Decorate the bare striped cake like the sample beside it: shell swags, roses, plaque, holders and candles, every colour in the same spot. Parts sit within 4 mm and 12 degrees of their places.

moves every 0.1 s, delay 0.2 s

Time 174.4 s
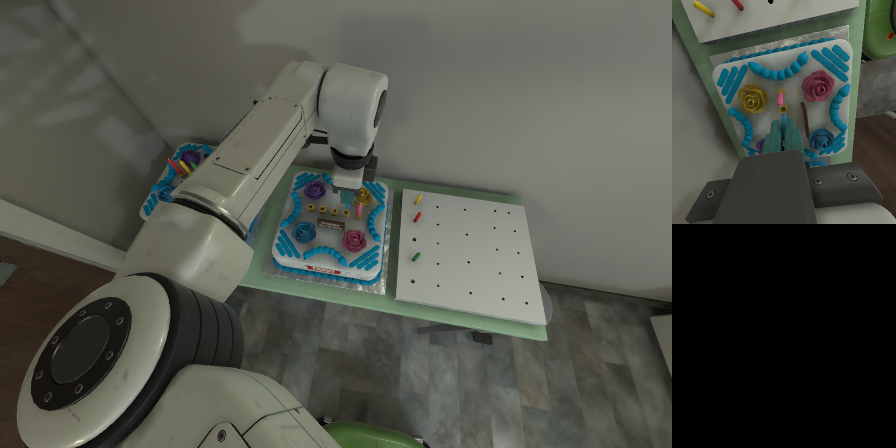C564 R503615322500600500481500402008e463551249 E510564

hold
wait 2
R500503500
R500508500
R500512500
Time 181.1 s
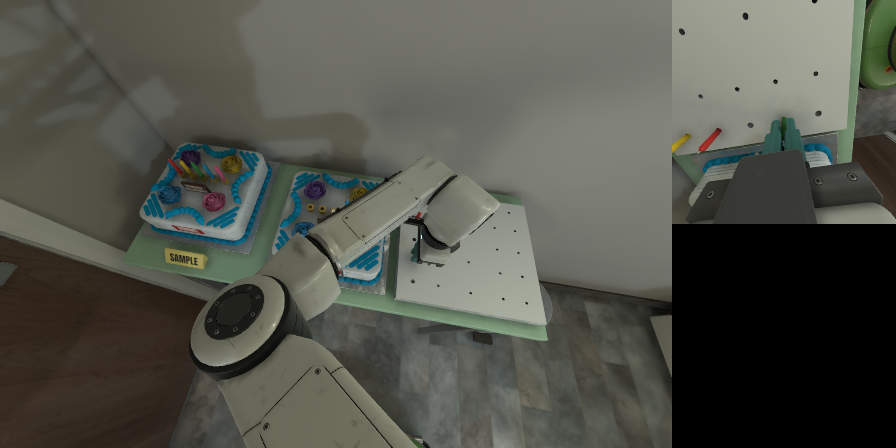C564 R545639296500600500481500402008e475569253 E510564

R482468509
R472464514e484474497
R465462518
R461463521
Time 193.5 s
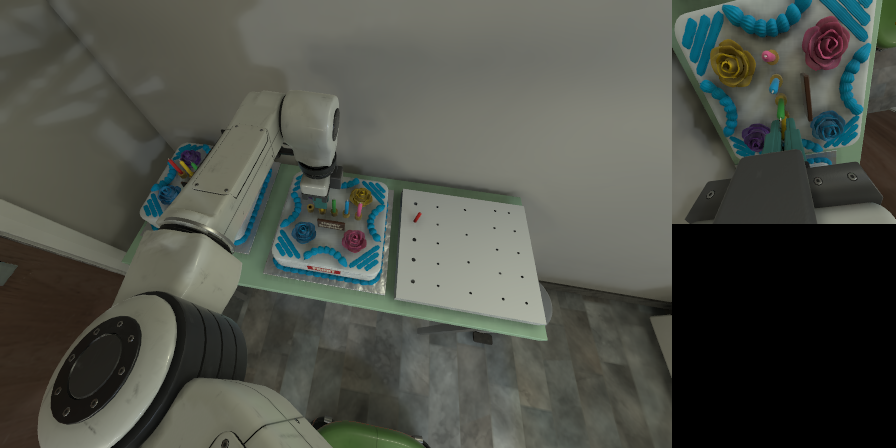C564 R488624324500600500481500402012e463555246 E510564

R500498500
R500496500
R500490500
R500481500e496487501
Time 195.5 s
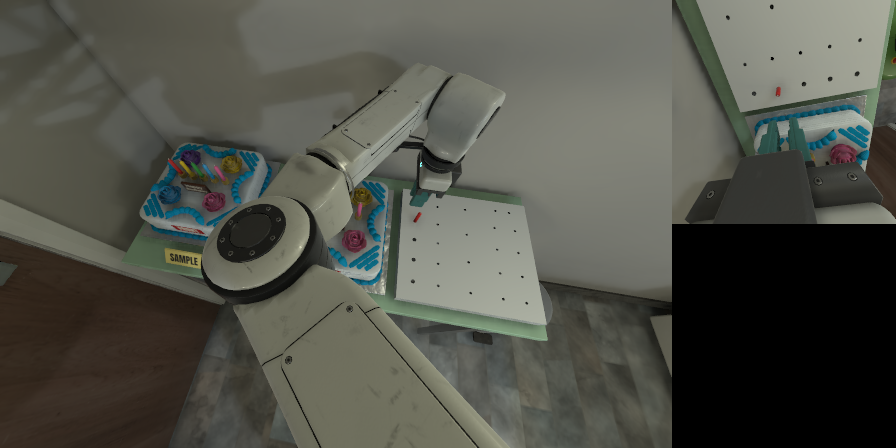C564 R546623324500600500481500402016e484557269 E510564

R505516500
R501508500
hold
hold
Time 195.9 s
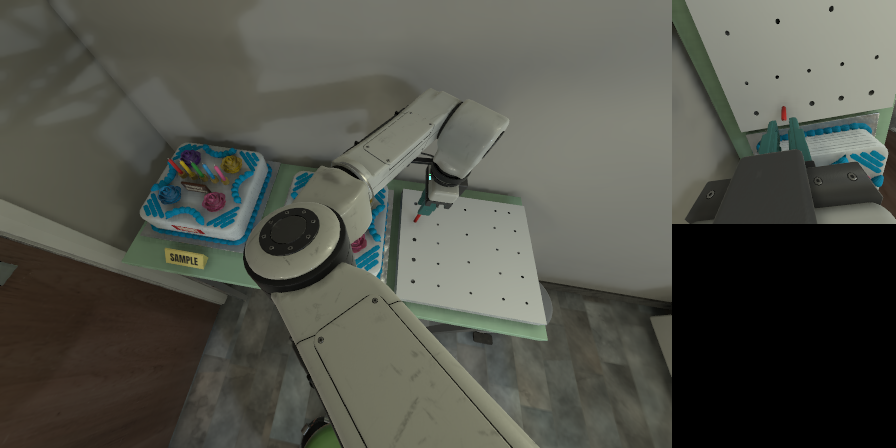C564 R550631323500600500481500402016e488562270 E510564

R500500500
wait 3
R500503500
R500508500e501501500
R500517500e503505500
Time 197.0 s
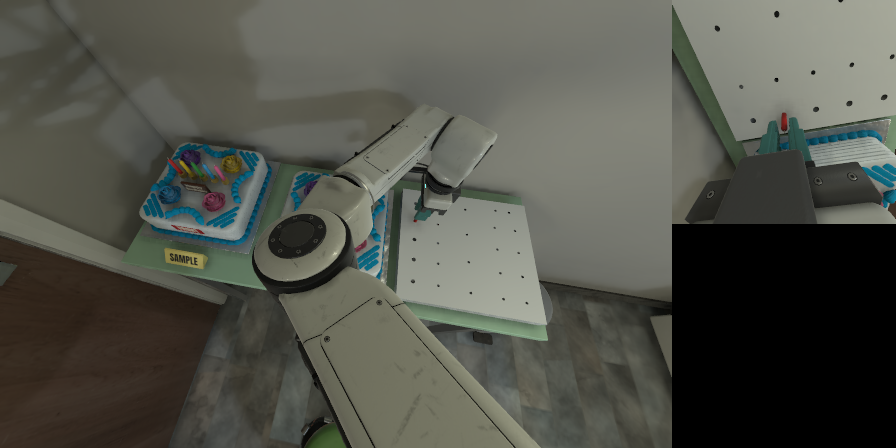C564 R555635327500600500483500401016e495560272 E510564

R500504500
hold
hold
R500500500500500500492
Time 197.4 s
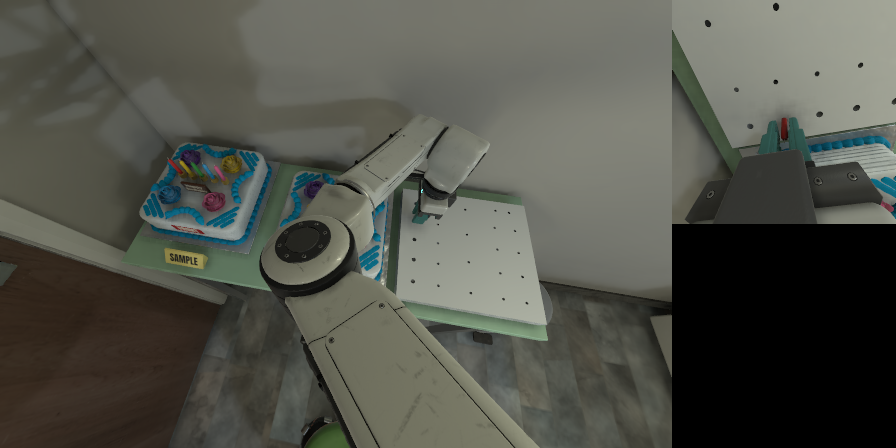C564 R555638327500600500483500401016e496563271 E510564

hold
hold
hold
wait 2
R500498500
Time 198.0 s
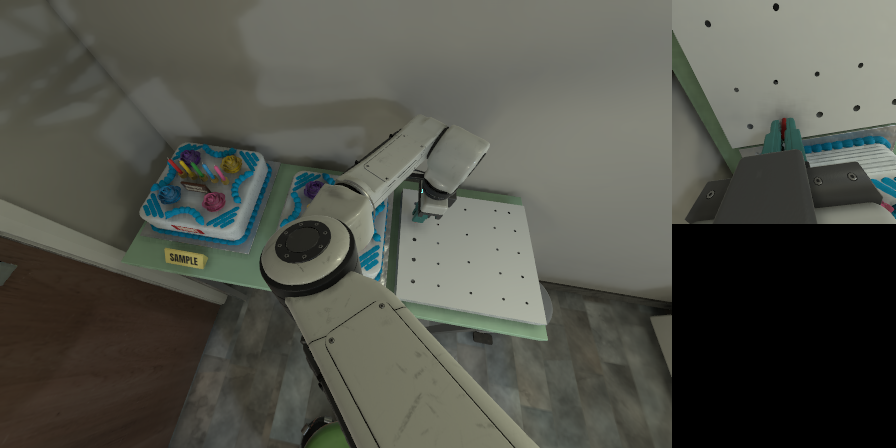C564 R555638327500600500483500401008e496563271 E510564

R500496500
R500490500
R500484500
R497474500
R492465499
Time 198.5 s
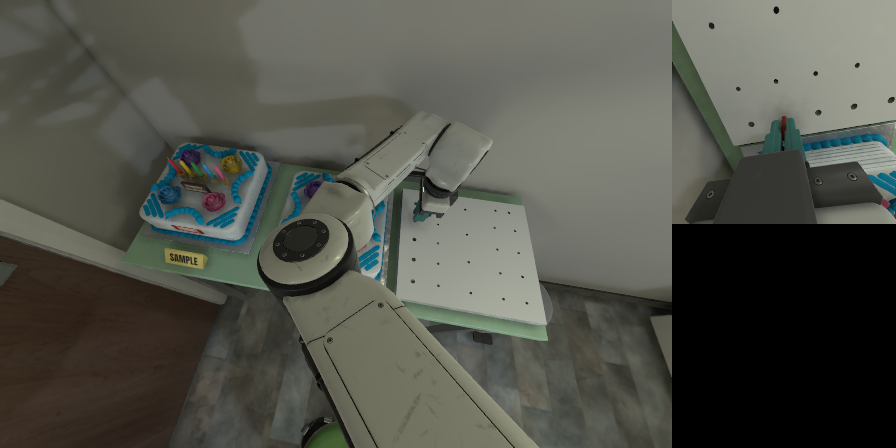C564 R555635327500600500483500401008e496561271 E510564

R483459500e483476498
R472457501
R462458501
R457462501
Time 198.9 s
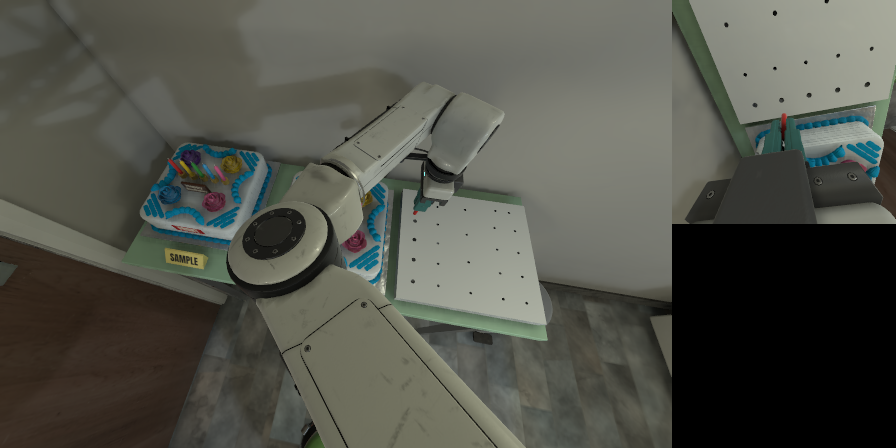C564 R543622324500600500481500402008e482556268 E510564

R454466501
R450470501e474481480
R448474501e476481480
R446478501e478484479
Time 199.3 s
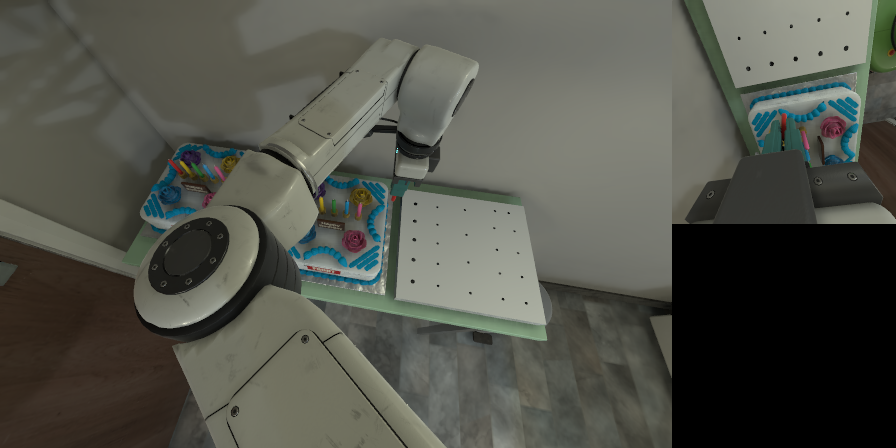C564 R524608325500600500481500402008e471549260 E510564

R445483501e481488479
R444488501e483489480
R444497501
R446508501
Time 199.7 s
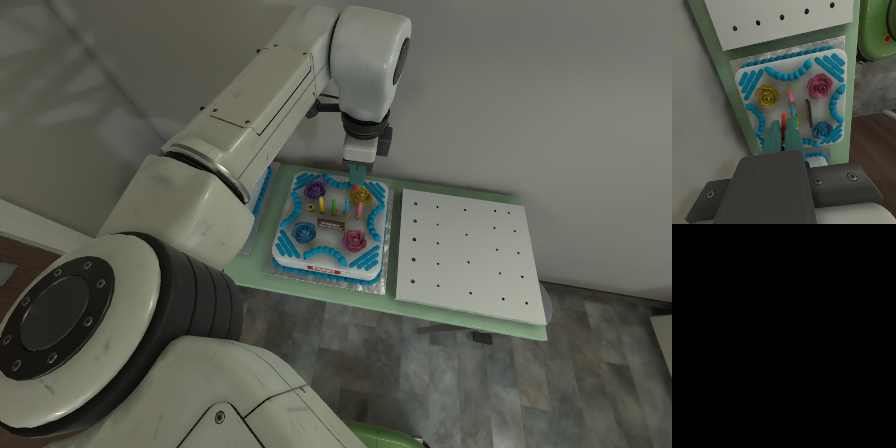C564 R501601325500600500481500402008e463543252 E510564

R455519501
R469529500
R482531500
R492526500
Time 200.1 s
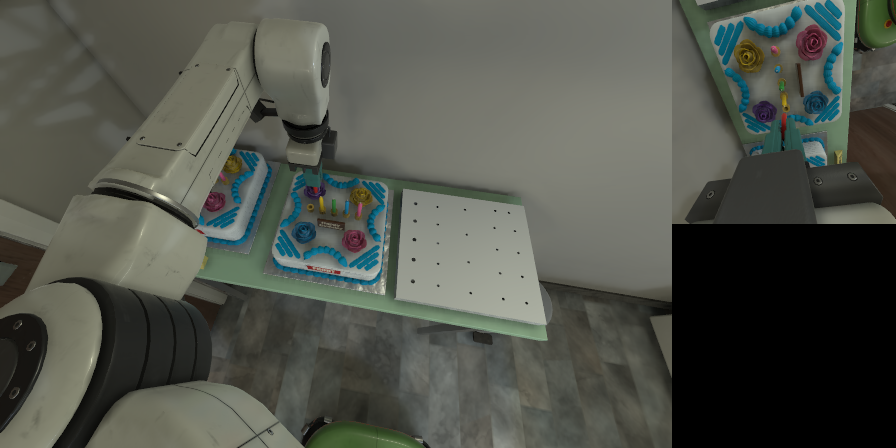C564 R483608326501600500481500402008e460546246 E510564

R497517500
R500508500
hold
R501500500
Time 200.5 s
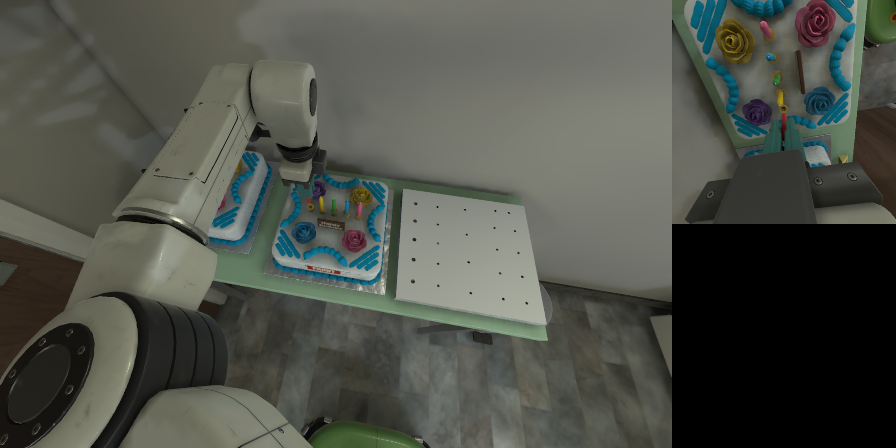C564 R480615326500600500481500402008e461550246 E510564

hold
hold
hold
R500504500e500498501
R500508500
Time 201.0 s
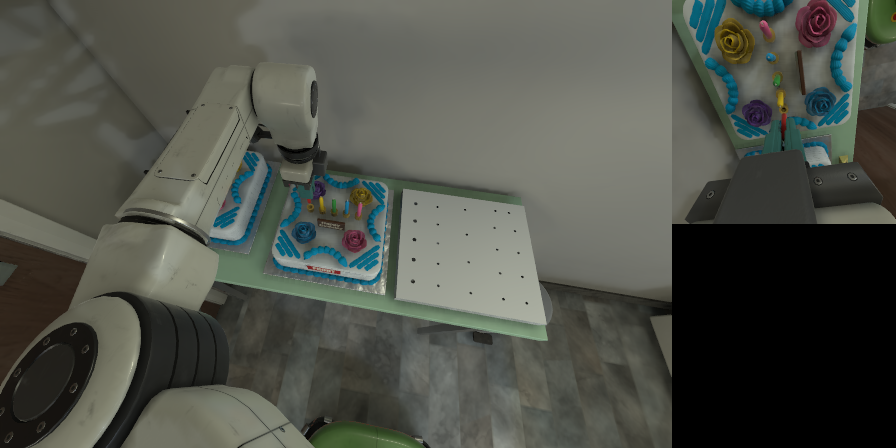C564 R481616326500600500481500402008e461550246 E510564

R500511500
R500512500
R500512500
R500511500
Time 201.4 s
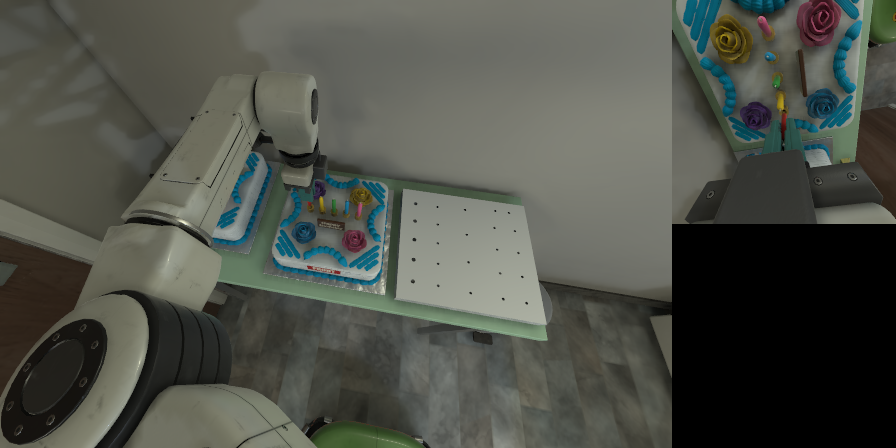C564 R480620326500600500481500402008e462551246 E510564

R500509500
R500507500
R501504500
hold
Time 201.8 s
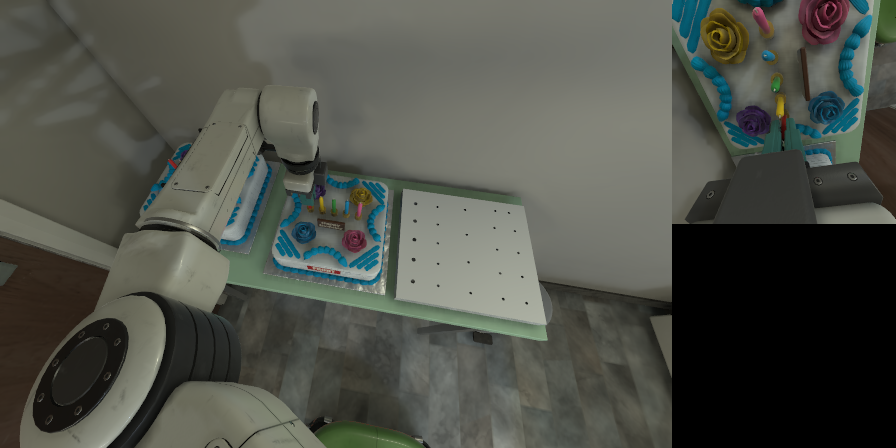C564 R480624326500600500481500402008e462554246 E510564

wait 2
R500500500500500500540
R500500500500500500540
R500500500500500500540
R500500500500500500540
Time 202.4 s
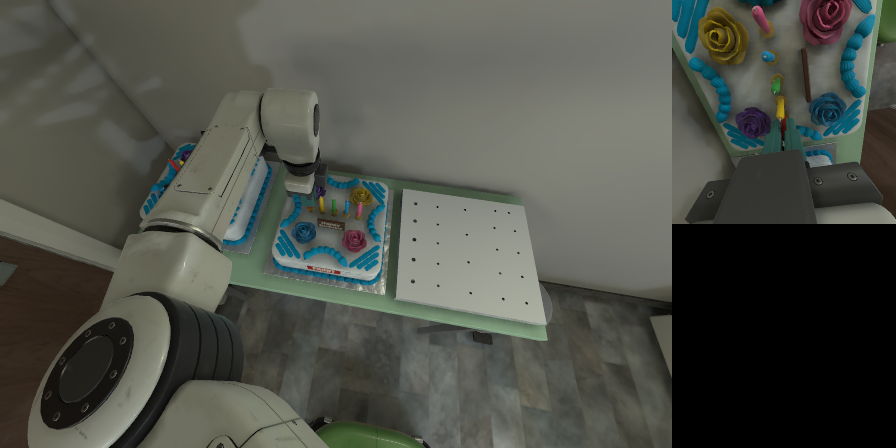C564 R481624326500600500481500402008e463554246 E510564

R500499499500500500540
R500499499500500500540
R500499500500500500540
R500500500500500500540
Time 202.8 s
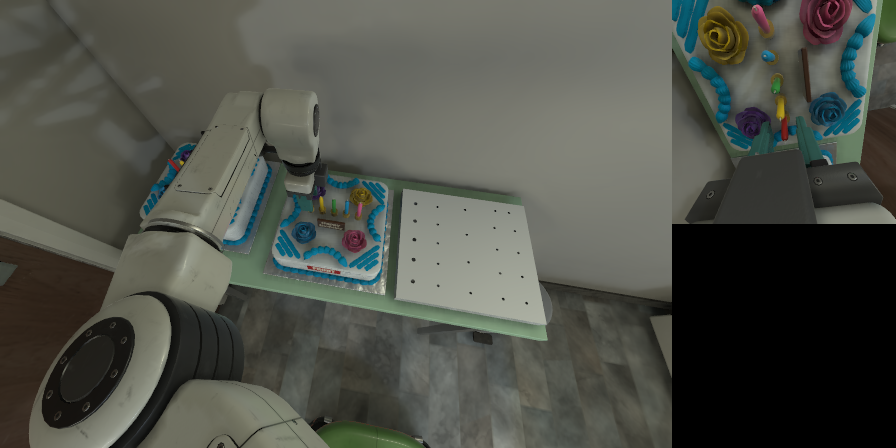C564 R481624326500600500481500402043e462554246 E510564

R500500500500500500537
hold
hold
hold
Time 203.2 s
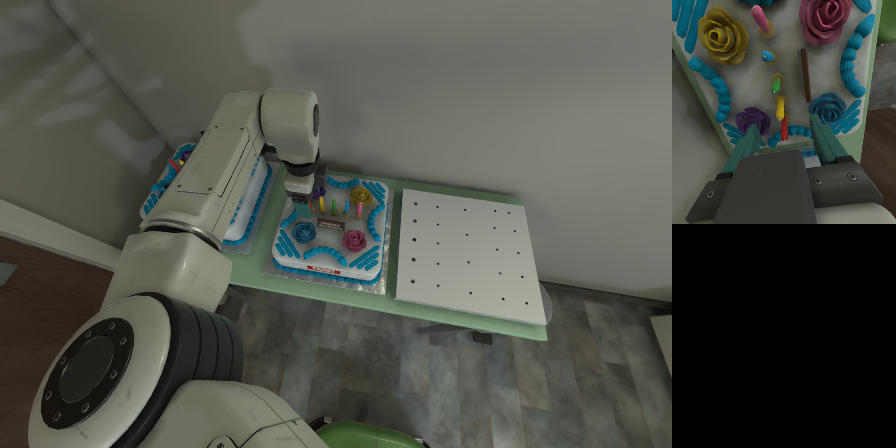C564 R480624326500600500481500402079e463554246 E510564

hold
hold
R500498500
R500497500
R500491500
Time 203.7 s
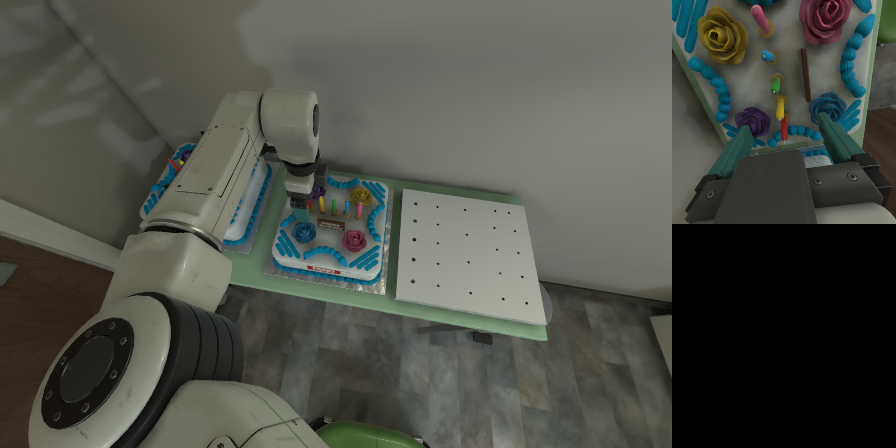C564 R480624326500600500481500402094e463554246 E510564

R500484500
R500474499
R500464499
R499456494e490475494
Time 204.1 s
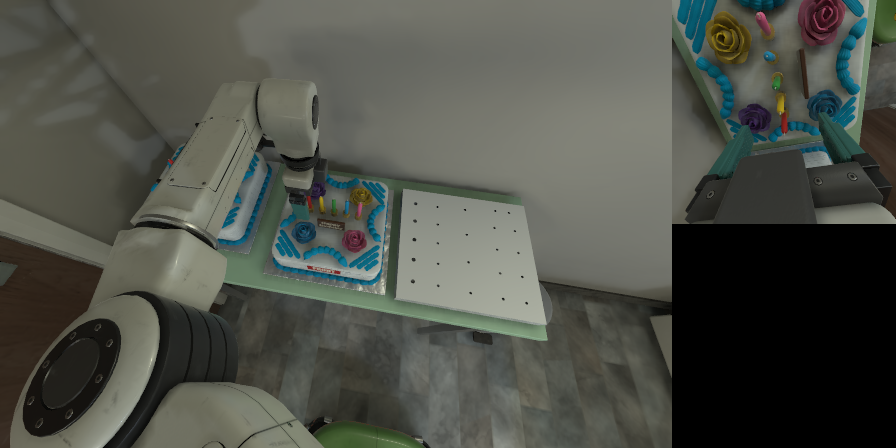C564 R481618326500600500481500402094e461551246 E510564

R498453487
R496457481
R496466478500500500500
R497477480e491495483
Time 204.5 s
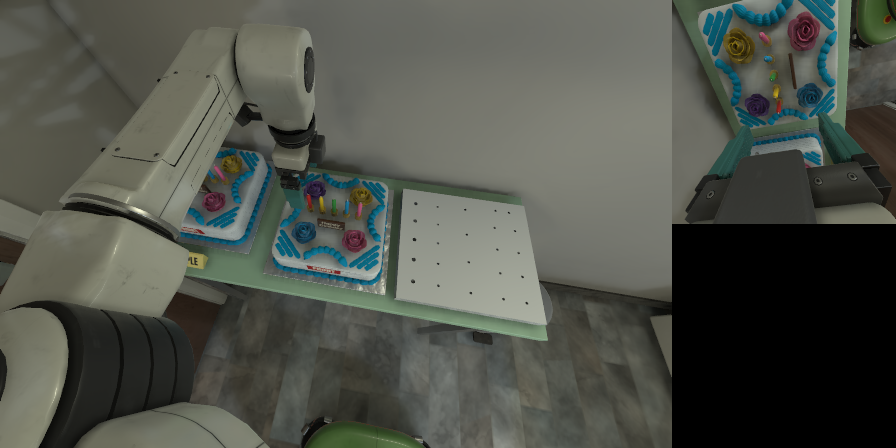C564 R485596324500600500483500401094e464538244 E510564

R498485485
R499492492
hold
R500499499
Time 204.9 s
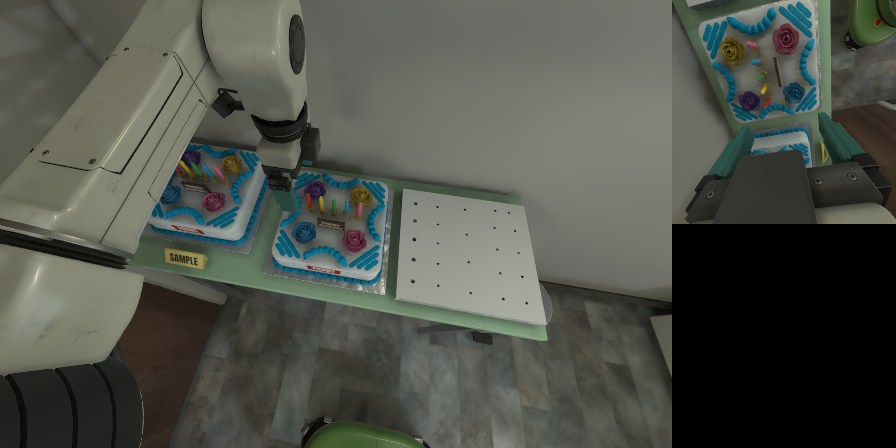C564 R484589317500600500483500401094e461536238 E510564

hold
hold
hold
hold
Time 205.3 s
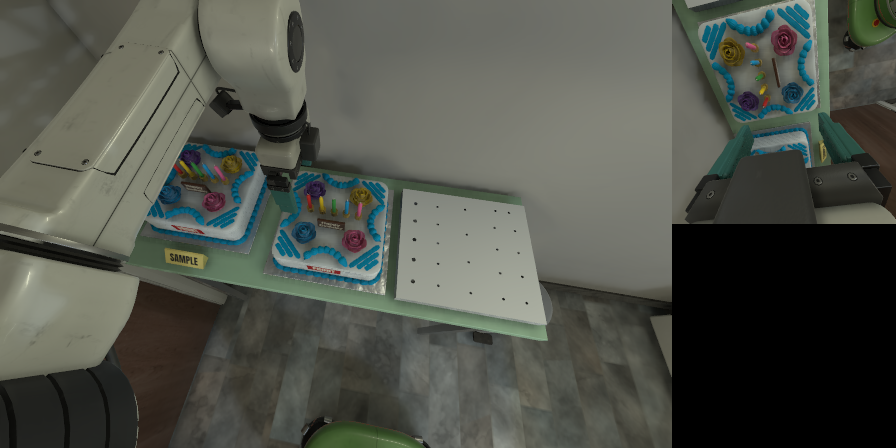C564 R484589317500600500483500401094e461536238 E510564

hold
hold
hold
hold
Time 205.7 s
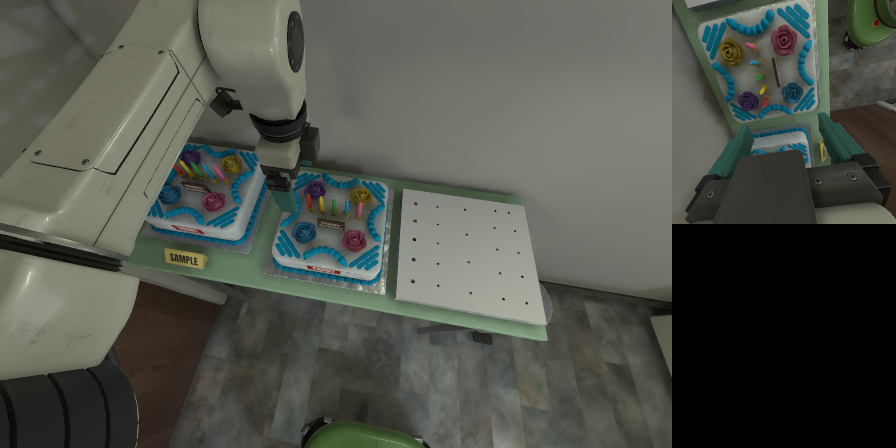C564 R484589317500600500483500401094e461536238 E510564

done
